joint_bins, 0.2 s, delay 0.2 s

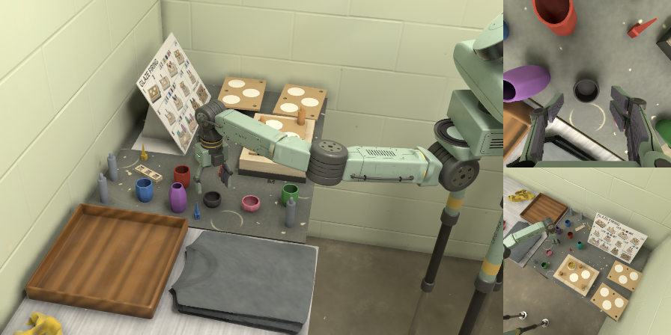R joints -14 99 95 58 79 91 21, 862 -175 75, 0 0 -100, -91 -42 0, 77. Torso joints 619. Base. Camera 891 1222 1158, -8 -80 -59, -100 8 3

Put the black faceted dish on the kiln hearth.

128 128 128 128 128 128 128 164 128 128 128 128
